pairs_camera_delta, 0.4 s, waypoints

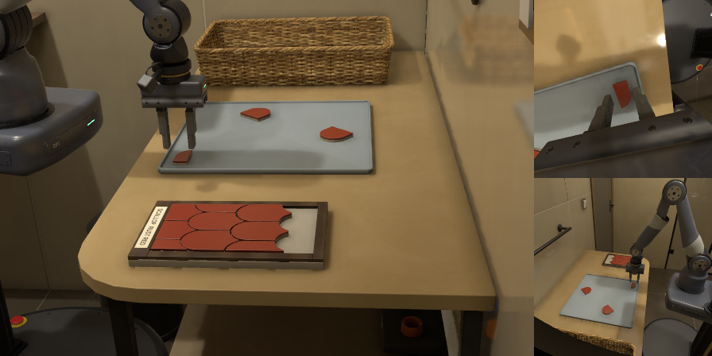R -162 -68 1375, 4 91 42, -99 -1 12, 36. Base. Camera 1355, -5 -91 -42

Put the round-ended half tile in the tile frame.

position x=+2 y=+21 z=+9 rotation rx=+0.0 ry=+0.0 rz=+0.0 | base forward=+0 left=+0 turn_left=+0.0
